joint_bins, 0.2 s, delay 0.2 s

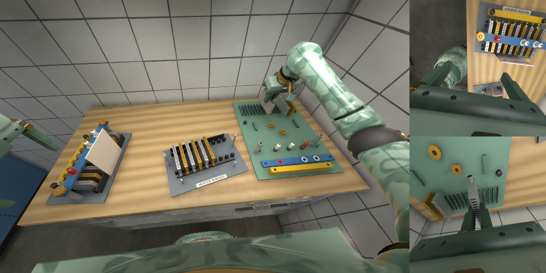R joints 64 40 -38 84 91 -117 -120, 614 -332 142, 32 0 -95, -5 100 -1, 11. L joints 63 85 -31 139 156 -136 6, 301 343 248, 1 0 -100, 98 -18 1, 110. Torso joints 309. Base. Camera 152 -7 517, 61 -6 -79, -10 -100 0

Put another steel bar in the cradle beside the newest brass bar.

135 126 111 160 146 114 167 0 128 128 128 128 128 128 128 255 128 128 128 128
